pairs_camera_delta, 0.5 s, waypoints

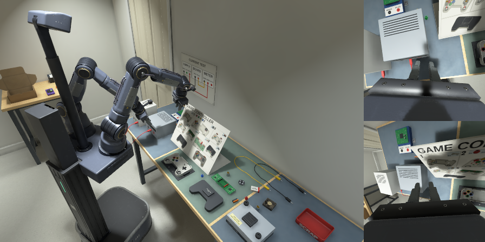R -24 -91 1405, -14 57 81, 56 72 -41, 23. L -223 8 1459, 35 58 74, 36 64 -68, 23. Base. Camera 980, -2 -83 -56

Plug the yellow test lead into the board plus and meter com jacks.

R: position x=+1 y=+1 z=+0 rotation rx=+0.0 ry=+0.0 rz=+0.0 | L: position x=+1 y=+1 z=+0 rotation rx=+0.0 ry=+0.0 rz=+0.0 | base forward=+0 left=-150 turn_left=-12.6
